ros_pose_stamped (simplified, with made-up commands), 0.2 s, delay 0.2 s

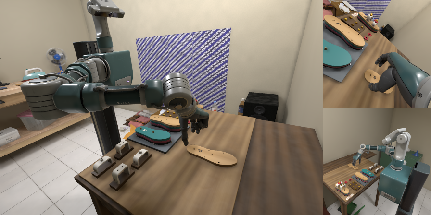R 560 -198 79, 2 1 -100, 13 99 1, 64, tips 15 7 124, 24 86 125, 6 86 126, -10 41 66, -22 40 58. Base. Camera 698 -644 390, -44 81 -39, 89 45 -9
pose: {position: {x: 0.5599, y: -0.1980, z: 0.0787}, orientation: {x: 0.065, y: 0.998, z: 0.005, w: 0.009}}
gripper: {position: 0.0640}
thumb: {thumb_x: 0.0146, thumb_y: 0.0073, thumb_z: 0.1242}
index: {index_x: 0.0236, index_y: 0.0860, index_z: 0.1253}
middle: {middle_x: 0.0063, middle_y: 0.0865, middle_z: 0.1257}
ring: {ring_x: -0.0098, ring_y: 0.0405, ring_z: 0.0656}
little: {little_x: -0.0217, little_y: 0.0397, little_z: 0.0582}
base: {forward: 0.0000, left: 0.0000, turn_left: 0.000}

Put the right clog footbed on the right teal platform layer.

pose: {position: {x: 0.6160, y: -0.2036, z: 0.0546}, orientation: {x: 0.064, y: 0.998, z: 0.005, w: 0.005}}
gripper: {position: 0.0646}
thumb: {thumb_x: 0.0146, thumb_y: 0.0074, thumb_z: 0.1242}
index: {index_x: 0.0235, index_y: 0.0865, index_z: 0.1253}
middle: {middle_x: 0.0062, middle_y: 0.0867, middle_z: 0.1257}
ring: {ring_x: -0.0098, ring_y: 0.0405, ring_z: 0.0650}
little: {little_x: -0.0217, little_y: 0.0397, little_z: 0.0590}
